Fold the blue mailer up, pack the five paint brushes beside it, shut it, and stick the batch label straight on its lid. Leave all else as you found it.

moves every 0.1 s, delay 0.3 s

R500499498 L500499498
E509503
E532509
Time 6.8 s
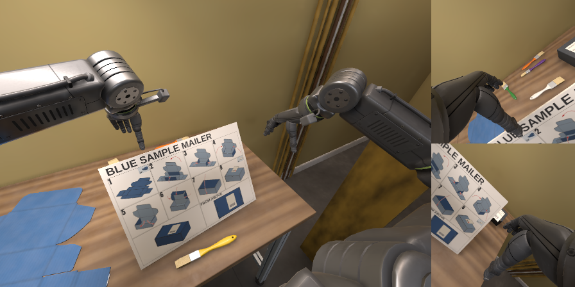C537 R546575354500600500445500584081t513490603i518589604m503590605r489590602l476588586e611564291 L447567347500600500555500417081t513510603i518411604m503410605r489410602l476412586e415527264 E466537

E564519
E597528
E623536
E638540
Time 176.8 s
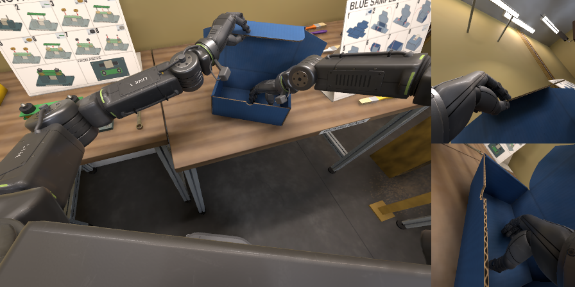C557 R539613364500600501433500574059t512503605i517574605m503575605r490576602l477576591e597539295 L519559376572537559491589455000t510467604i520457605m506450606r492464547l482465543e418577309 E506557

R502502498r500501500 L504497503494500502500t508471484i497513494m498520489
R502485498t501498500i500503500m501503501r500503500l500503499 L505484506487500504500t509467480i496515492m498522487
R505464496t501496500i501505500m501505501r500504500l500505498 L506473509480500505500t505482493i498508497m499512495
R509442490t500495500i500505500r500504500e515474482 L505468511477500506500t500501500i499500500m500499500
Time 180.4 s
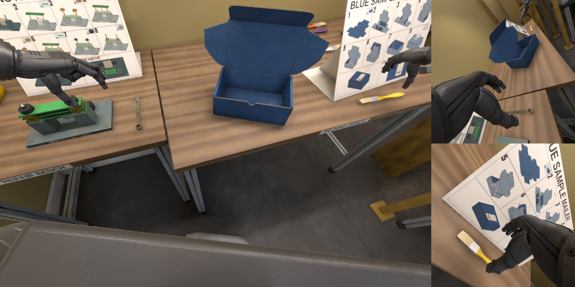C557 R644589371530595507477500597069t513498605i517580605m504580606r490581602l477581589e615540276 L426568327513598513429518432060t512497605i520425606m505424606r492466555l482467550e371554245 E506557

hold
hold
L499499498
L499498497
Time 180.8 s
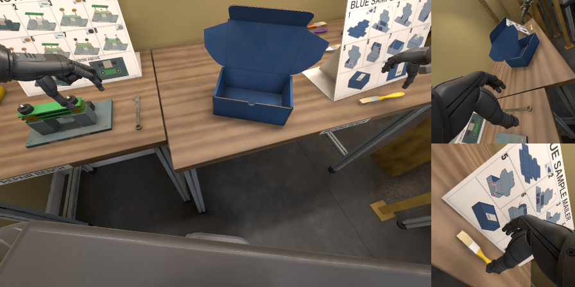C558 R644590371530595507477500597069t513498605i517580605m504580606r490581602l477581589e614540276 L425569327513598512430518431060t512497605i520425606m505424606r492466555l482467550e370554244 E506557

Le501504502
L499498497
L499499498
hold
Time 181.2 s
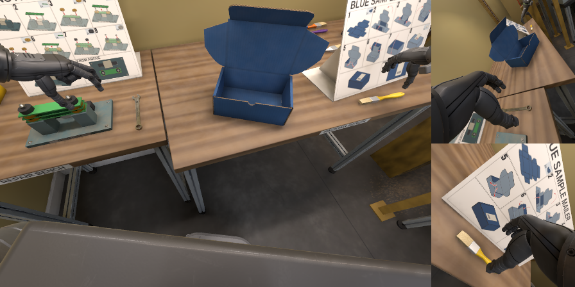C558 R644590371530595507477500597069t513498605i517580605m504580606r490581602l477581589e615540276 L425568326513598512430518431060t512497605i520425606m505424606r492466555l482467550e370554244 E506557

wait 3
Rt500498500i501502500m500501500r500497500
Rt500496500i502505500m500504500r500483497l501490503
Rt500493499i502507500m501507500r501461482l504466499
Rt500493498i502506499m502508499r502457462l506452479
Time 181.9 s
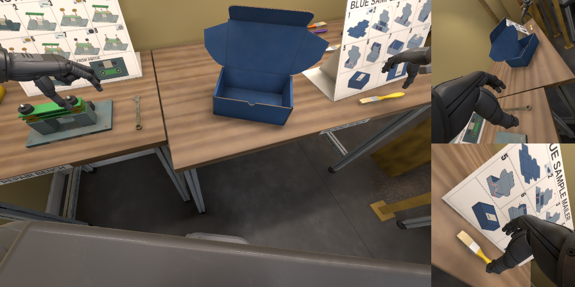C558 R644590371530595507477500597070t513498605i517580605m504580606r490581602l477581589e615540276 L425568326513598512430518431060t512497605i520425606m505424606r492466555l482467550e370555244 E506557

Rr501472459l504464463
Rm501503500l501484464
Rt500499500i500501500r501499488l500499479
Rl500500494
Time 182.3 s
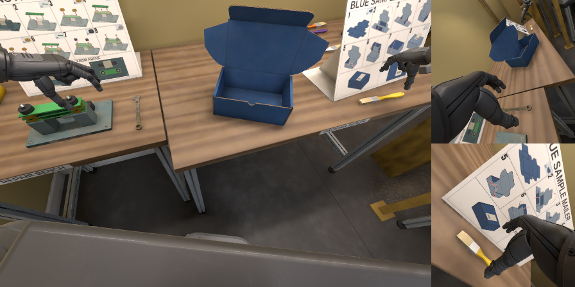C558 R644590371530595507477500597081t513490603i520588604m505588605r491535568l482533572e615540276 L425568326513598512430518431060t512497605i520425606m505424606r492466555l482467550e370555244 E506557

Rl501500498
Rr500500499l501500499
Rt500504501i500496501m500496500l500501498
Rt500510501i500490501m500490500
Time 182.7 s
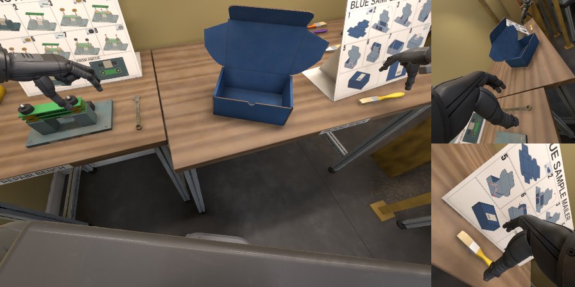C558 R644590371530595507477500597081t512489603i520589604m506590605r492534556l482532552e615540276 L425568326513598512430518431060t512497605i520425606m505424606r492466555l482467550e370555244 E506557

Rt500511501i500488501m500489500
Rt500513500i500488500m500489500
Rt500512500i500489500m500488500
Rt500511500i500490500m500488500
Rt500509500i500496500m500495499
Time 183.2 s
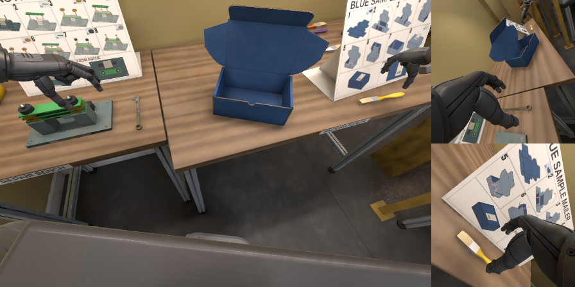C558 R644590371530595507477500597064t513501605i520576606m505578605r492534555l482533550e615540276 L425568326513598512430518431060t512497605i520425606m505424606r492466555l482467550e370555244 E506557

Rt500501500m500499500
Rt500504500i500497500m500497500
Rt501516498i499491499m500491499r500500498l501500498
Rt500501500i500499500m500499500r499500500l501500500
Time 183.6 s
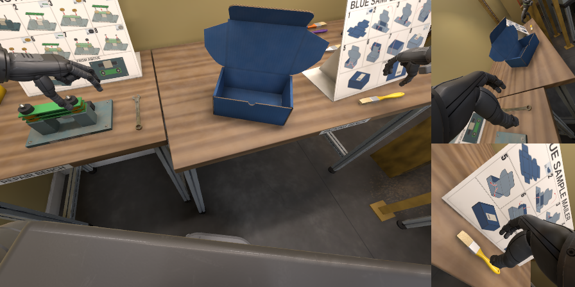C558 R644590371530595507477500597044t513512604i520568606m505569605r492534555l482533550e615540276 L425568326513598512430518431060t512497605i520425606m505424606r492466555l482467550e370555244 E506557

Rm500501500r500500501
Ri501504500r500500501l500500501
hold
Rt500498500
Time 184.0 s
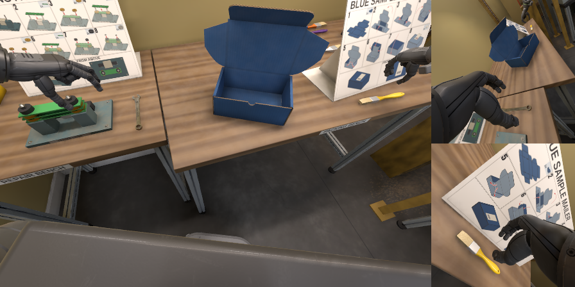C558 R644590371530595507477500597037t513516604i520565605m505566605r491534555l482533550e615540276 L425568326513598512430518431060t512497605i520425606m505424606r492466555l482467550e370555244 E506557

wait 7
R500508499t500502500
R500528500500501500500t501510499i499496500m500496499r500500499l500500499
R499546501t500501500i500499500m500499500r500501500l501500500
R500554501t501510498i499494499m500495499r500500499l500500499
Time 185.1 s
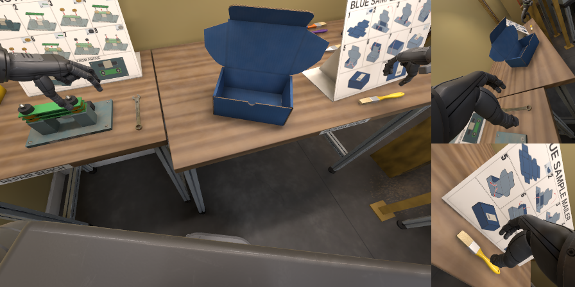C558 R644590371530595507477500597042t512512604i520567605m505566605r492534555l482533550e615540276 L425568326513598512430518431060t512497605i520425606m505424606r492466555l482467550e370555244 E506557

R500550500t500497500i500499500m500500501r500500501l500500501
R500537499
R499524498i500502501
R499512498
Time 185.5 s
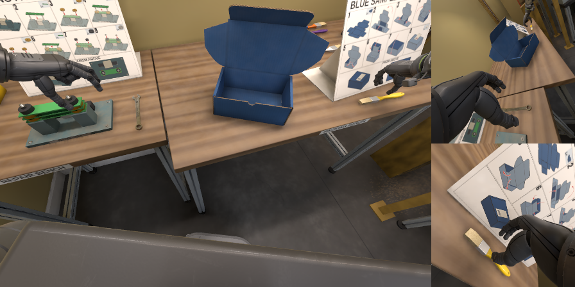C558 R644605372530595507478500598031t513519604i520563605m505563605r492534555l482533550e613549278 L425568326513598512430518431060t512497605i520425606m505424606r492466555l482467550e370555244 E506557

hold
hold
Rt500504501i501495500m500495500
Rt500505501m500494500
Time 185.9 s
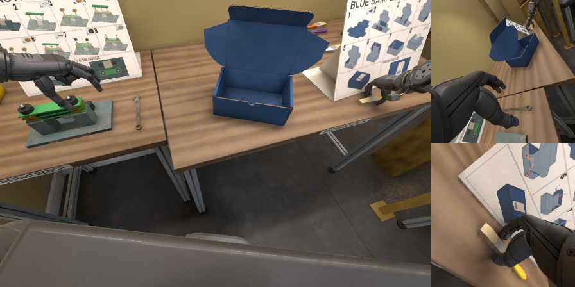C558 R644613372530595507478500598036t513515604i519564605m505564606r492534556l482533551e613552279 L425568326513598512430518431060t512497605i520425606m505424606r492466555l482467550e371555244 E506557

Rt500505500i501495500
Rt500506500i501495500m500494500
Rt500506500i501494500m500494500
Rm500494500
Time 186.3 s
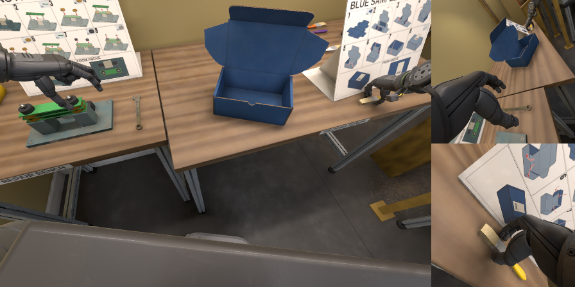C558 R644613372530595508478499598030t513518605i519562606m505559606r492534556l482533551e613552279 L425568326513598512430518431060t512497605i520425606m505424606r492466555l482467550e371555244 E506557

Rt500505500i501493500m500494500
Rt500500499i500492499m500499499
Ri500492499
Ri500491499
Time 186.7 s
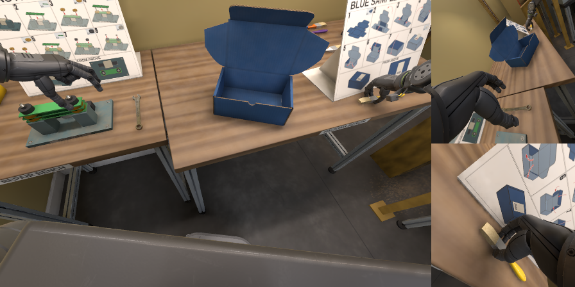C558 R644613372530595508478499598022t513523605i520560606m506554606r492534556l482533551e613552279 L425568326513598512430518431060t512497605i520425606m505424606r492466555l482467550e371555244 E506557

hold
Rt499500500i500493500
Rt500503500i500496499m500499500l500500499
Rt501517495i499490496m499492497r500500498l500500498
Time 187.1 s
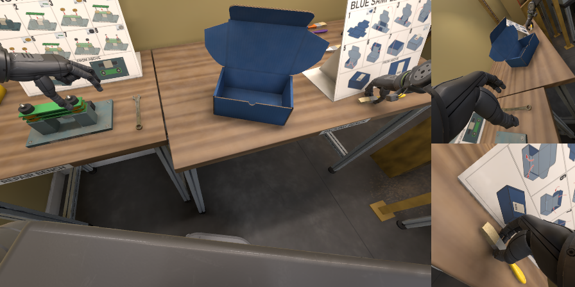C558 R644613372530595508478499598020t513522604i520555606m506554605r492534556l482533551e613552279 L425568326513598512430518431060t512497605i520425606m505424606r492466555l482467550e371555244 E506557

Rt503530488i498484493m499486494
Rt504535483i497481492m499483492r500500497l501500498
Rm499484492l501501498
Ri497481492m499483492r500500498
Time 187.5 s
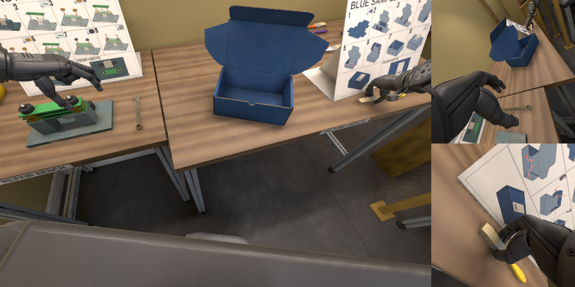C558 R644612372530595508478499598018t513523604i520553606m505553605r492534556l482533550e613552279 L425568326513598512430518431060t512497605i520425606m505424606r492466555l482467550e371555244 E506557

Rr500500498l500500498
R502502498i498480492r500500498l500500498
hold
Rr500500498l500500498
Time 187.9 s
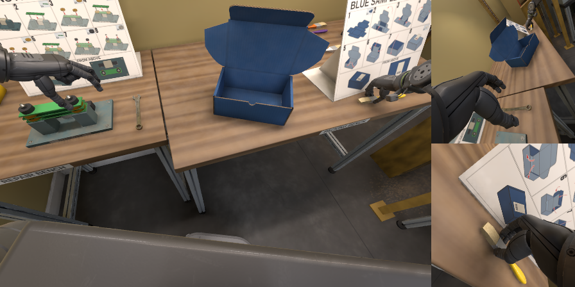C558 R644613372530595507478499597015t513525604i519553605m506552605r492534552l482534547e613552279 L425568326513598512430518431060t512497605i520425606m505424606r492466555l482467550e371555244 E506557

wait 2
R501486498r500501498l500501498e501489499 Le500500501
R501469498e503481496
R500448498t504531486i499483493m497485492e504470492
R495438497t503524490i499486495m498488494r500501499l500501499
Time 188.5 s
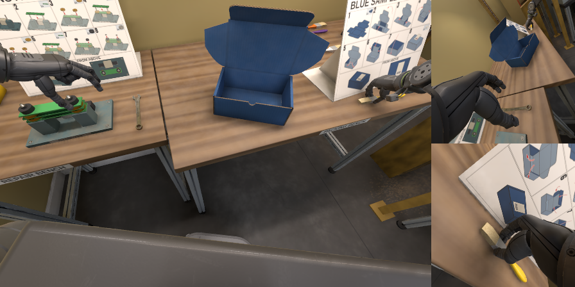C558 R644613372530595507478500597015t513525604i518552605m507552605r492534549l482533544e613552279 L425568326513598512430518431060t512497605i520425606m505424606r492466555l482467550e371555244 E506557

R483441493500502500500t503526490m499487494
R468454489500504500500t504529487i498484494m500486493e510471479
R450470484499506500500t504533484i498482493m499484492r499501499e512479474
R437483480499507500500t504534483i497482492e511486477
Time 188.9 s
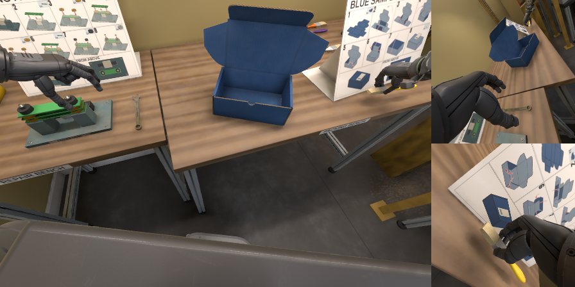C558 R643596372530595507478500598015t513524604i520552605m505552605r492535548l482535543e615541275 L425568326513598512430518431060t512497605i520425606m505424606r492466555l482467550e370555244 E506557

R428490477500508500500
R425492476500508500500t505534483m498483491
R423493476500508500500
R423494476500509501500e494487505
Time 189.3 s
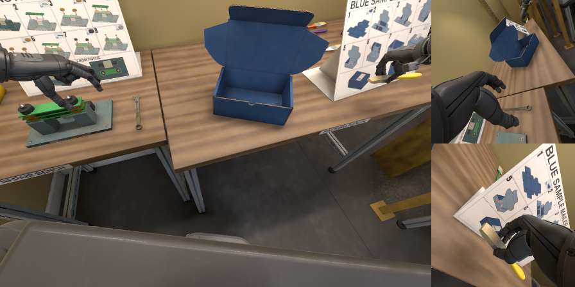C558 R629587367531595505484500599015t513524604i521552605m507552605r491536547l482535542e618535269 L425568326513598512430518431060t512497605i520425606m505424606r492466555l482467550e370555244 E506557

R423495476500509501500e489484512
R423495476500508501500e484483519
R423495478500508500500e478481526
R423496481499508500500e469477533
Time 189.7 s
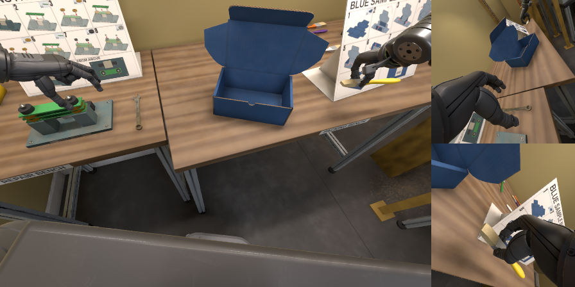C558 R600584358531595502495500600015t513524604i519551605m509552605r491536547l482535542e618530267 L425568326513598512430518431060t512497605i520425606m505424606r492466555l482467550e371555244 E506557

R424497488499508500500e460477540
R423499495499508501500e449474543
R424500504499507501500e437472544
R424501512500506500500e426471542
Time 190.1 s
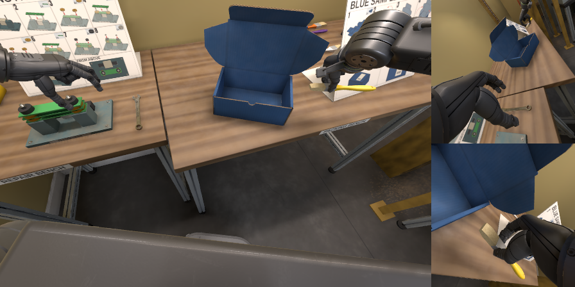C558 R573582352531595499505499600015t513524604i519551605m509552605r491536547l482535542e609523277 L425568326513598512430518431060t512497605i520425606m505424606r492466555l482467550e371555244 E506557

R425502518500506500500e420478538
R426503520500506500500t506535482i499483493m496482490e425496536
R431508520501506501500
R440516517501505501500m497483491
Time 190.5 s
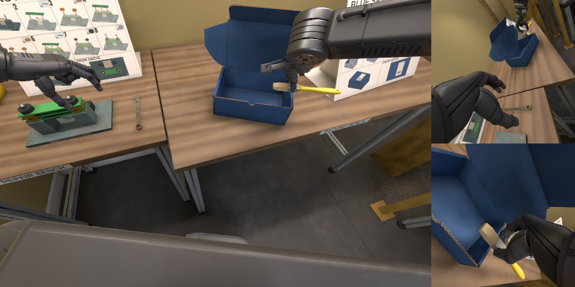C558 R547582354531595496513500599015t513524604i519551605m509552605r491536547l482535542e585513292 L425568326513598512430518431060t512497605i520425606m505424606r492466555l482467550e371555244 E506557

R460531512i496484494m502486493
R478545506m504489495
R493555501e484531514
R499556499t501532484i494480491m502485492e489532512
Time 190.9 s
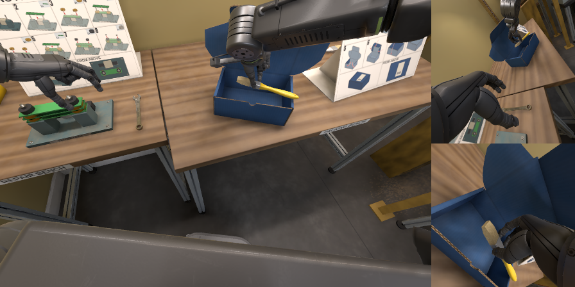C558 R526585360531595493520500598014t516524604i523552605m500550604r491536547l482535542e568516300 L425568326513598512430518431060t512497605i520425606m505424606r492466555l482467550e371555244 E506557

R502548499e492527509
R501537499t500530485i494479491m499482490e494521506
R502522499t499528487i494481492m497484491e496514504
Rt500530486i494481492m496483491
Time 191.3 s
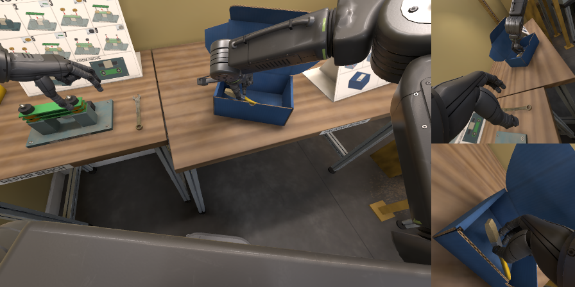C558 R520602362531595493521500598014t517527603i523554606m505552606r491536547l482535542e560526305 L425568326513598512430518431060t512497605i520425606m505424606r492466555l482467550e371555244 E506557

Rt501529487i495484493m497486493
R503505499t502532485i498481492
Rt502534483i498480492m503488495
Ri497481492
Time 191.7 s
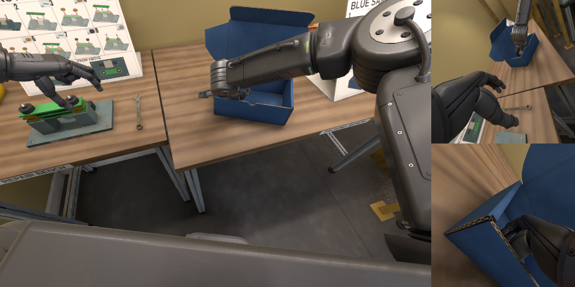C557 R520611362531595494521499598014t515525604i519553606m504551604r491536547l482535542e559531307 L425568326513598512430518431060t512497605i520425606m505424606r492466555l482467550e371555244 E506557

R501500500500500500500t500534483
hold
hold
hold
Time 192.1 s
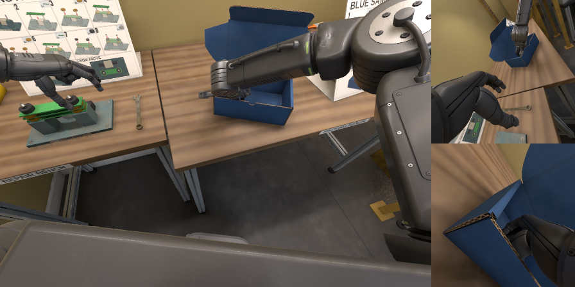C557 R520611362531595494521499598014t516524604i519552606m504550603r491536547l482535542e559531307 L425568326513598512430518431060t512497605i520425606m505424606r492466555l482467550e371555245 E506557

hold
R501499499
Rt500533483
hold
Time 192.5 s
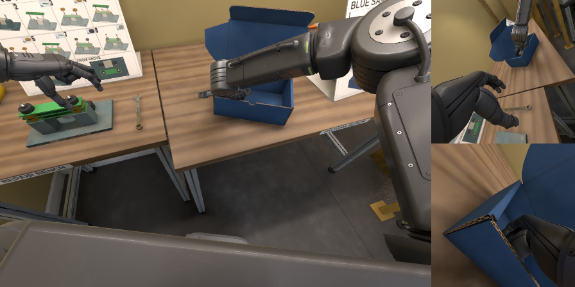C558 R520610362531595494521499598014t515525604i518553606m504550604r491536547l482535542e559531307 L425568326513598512430518431060t512497605i520425606m505424606r492466555l482467550e371555244 E506557

R501500499
R501499499
Rt500532484m500486493
hold
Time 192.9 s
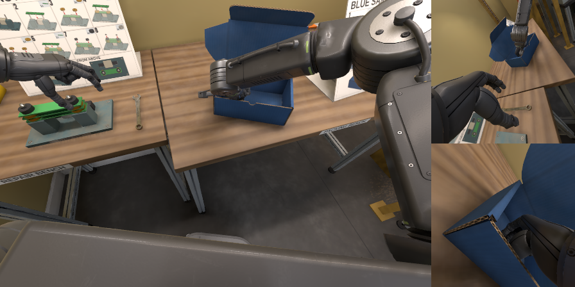C558 R520610362531595494521499598014t514525604i518553606m504551604r491536547l482535542e559531307 L425568326513598512430518431060t512497605i520425606m505424606r492466555l482467550e371555244 E506557

hold
Rt500529487m500487494
Rt499514496i500491498m501494498
Rt501500500i500501500m501500500
Rt501499500i500501500m500501500
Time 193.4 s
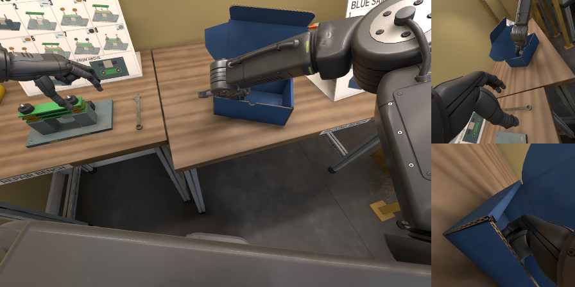C558 R520610362531595494521499598014t513525604i518553606m504551605r491536547l482535542e559531306 L425568326513598512430518431060t512497605i520425606m505424606r492466555l482467550e371555244 E506557

Rt501499500i499502500m500502500
Rt500499500i499502500m499503500
Rt500497499i499503499m500505500
Rt499496500i501504499m500505500r500499503l500499503
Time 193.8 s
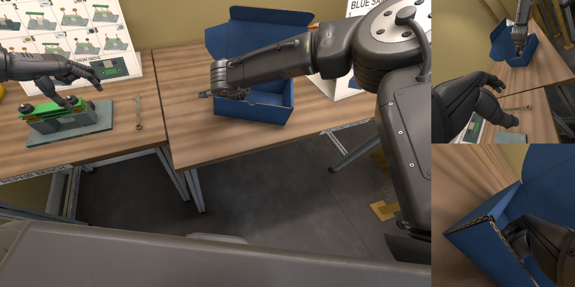C558 R520610362531595494521499598018t514523604i519555606m504552605r491536547l482535542e559531307 L425568326513598512430518431060t512497605i520425606m505424606r492466555l482467550e371555244 E506557

Rm501504500
Ri502502500r500498506l501498505
Rt500500501i501500500r500499503l500499502
Rl501498503
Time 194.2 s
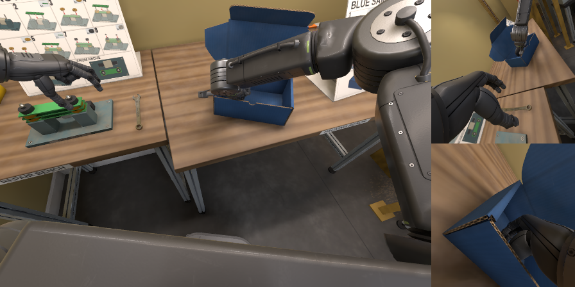C558 R520610362531595494521499598025t513520604i518559605m504557605r491535548l481535544e559531307 L425568326513598512430518431060t512497605i520425606m505424606r492466555l482467550e371555244 E506557

Rr500500502l501499502
hold
Rl500500501
R501489499r500500502l500500501
R502475498499500500500
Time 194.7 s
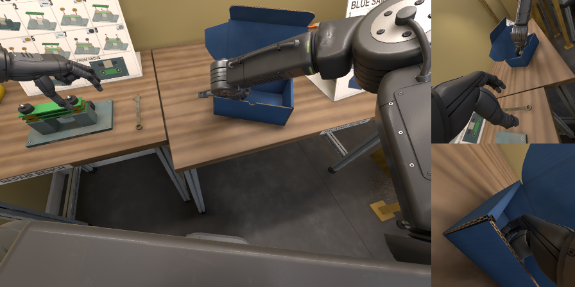C558 R520610362531595494521499598027t513519605i520559605m505558605r491534553l482532548e559531306 L425568326513598512430518431060t512497605i520425606m505424606r492466555l482467550e371555244 E506557

R503456498
R504440497t500499500m501501501l500501501e510467488
R514437495t500494500i500506500m501507501e517464484
R527445490t500488500i500512500m500512500e523460478
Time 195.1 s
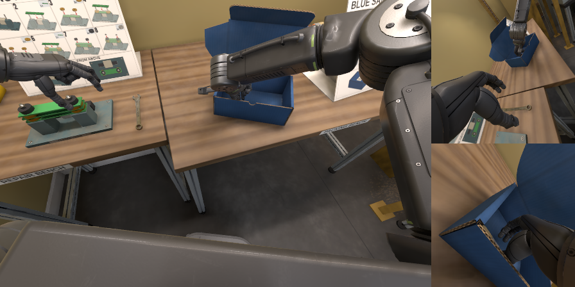C558 R520603362531595494521500598027t513520605i520559605m505558605r491534555l482532549e561527305 L425568326513598512430518431060t512497605i520425606m505424606r492466555l482467550e371555244 E506557

R546460485t500485500i500515500m500515500e536464474
R562473481e548471470
R571481476e558480466
R573484472e561487462
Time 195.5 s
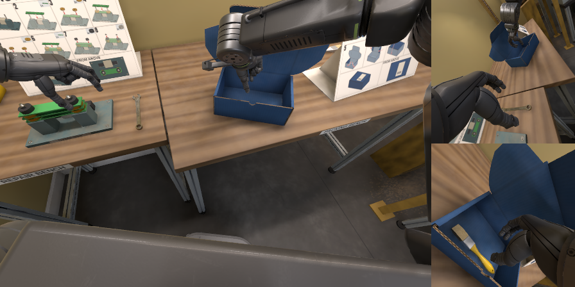C558 R528584359531595494521499598047t513510605i520570606m505569605r491534555l482533550e569514298 L425568326513598512430518431060t512497605i520425606m505424606r492466555l482467550e371555244 E506557

R570482466500493502500e572497451
R566479460502482503500e582508436
R561477453504473505500e590527420
R557475448504468506500e588552410
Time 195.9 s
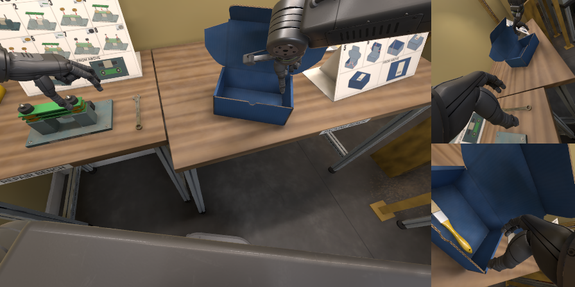C558 R549578352530595494520499598059t513504605i520575605m505575605r491534555l482533550e584508289 L425568326513598512430518431060t512497605i520425606m505424606r492466555l482467550e371555244 E506557

R542480457504474505500
R524489475
R508496491501494500500
hold
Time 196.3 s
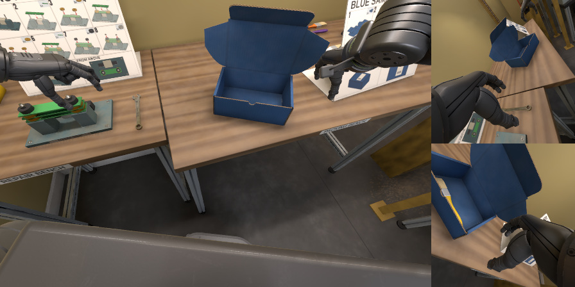C557 R571569336523597509486494599059t513503605i520575605m505575605r491534555l482533550e619521257 L425568326513598512430518431060t512497605i520425606m505424606r492466555l482467550e370555244 E506557

hold
hold
hold
hold
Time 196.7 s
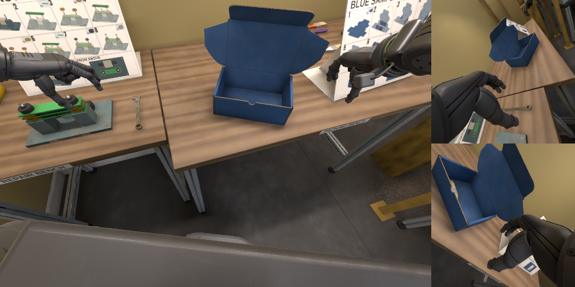C558 R573568334523597511481494598059t513503605i520575605m505575605r491534555l482533550e622524253 L425568326513598512430518431060t512497605i520425606m505424606r492466555l482467550e371555244 E506557

R502501499
hold
hold
hold
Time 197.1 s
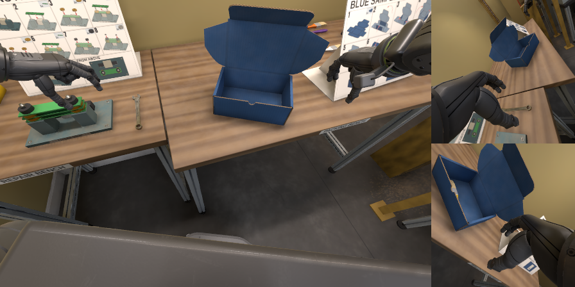C558 R573568334523597511481494598059t513503605i520575605m505575605r491534555l482533550e622524253 L425568326513598512430518431060t512497605i520425606m505424606r492466555l482467550e370555244 E506557

hold
R500497498 L500497499
R500492499e501494500 L500492499e500492501
R500485499e501486500 L500485499e500484500
R501478499e500479500 L501478499e500477500
R501472498e500476500 L501472498e500475502
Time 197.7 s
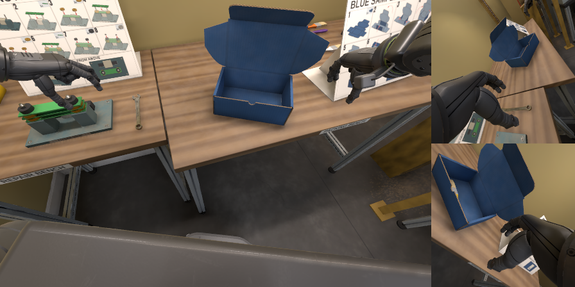C558 R573569333523597511481494598059t513503605i520575605m505575605r491534555l482533550e622524253 L425568326513598512430518431060t512497605i520425606m505424606r492466555l482467550e371555244 E506557

R500469498e500473500 L501469498e500474503
R500469499e500472500 L500469499e500472502
R500473499e500473500 L500473499e500472501
R500474499e500474500 L500474499e500474501
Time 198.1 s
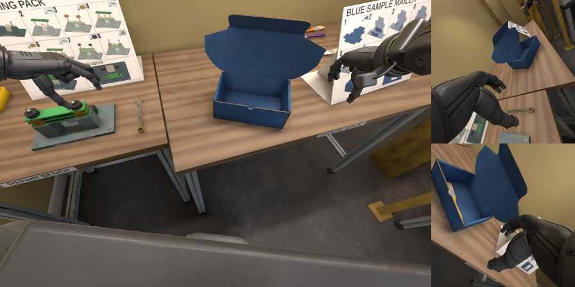C558 R573568333523597511481494598059t513503605i520575605m505575605r491534555l482533550e622523253 L425567326513598512430518431060t512497605i520425606m505424606r492466555l482467550e371554245 E506557

R500474499e500475500 L500474499e500475501
R500475499e500475500 L500475499e500475501
R501477499e500476500 L500477499e500476501
R501476499e500476500 L501476499e500476501
